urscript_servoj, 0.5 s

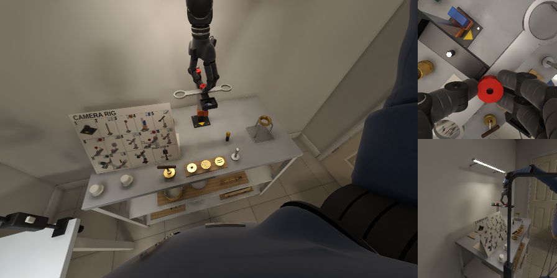R joints 134 29 -120 114 -68 31 -48, 680 -117 332, 0 0 -100, -78 -62 0, 19, tips 0 -21 176, 15 21 178, -15 21 178. Torso joints 631. Base. Camera 130 -21 660, 61 -13 -78, -22 -98 0
servoj([2.3338, 0.5021, -2.1004, 1.9870, -1.1950, 0.5428, -0.8294])
rq_move(222)
set_thumb([0.000, -0.021, 0.176])
set_index([0.015, 0.021, 0.178])
set_middle([-0.015, 0.021, 0.178])
set_torso([0.631])
set_base([0.000, 0.000, 0.0000])

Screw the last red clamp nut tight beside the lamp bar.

servoj([2.3043, 0.5169, -2.0612, 1.9785, -1.2372, 0.5354, 0.0961])
rq_move(247)
set_thumb([0.000, 0.003, 0.165])
set_index([0.015, 0.001, 0.170])
set_middle([-0.015, 0.001, 0.170])
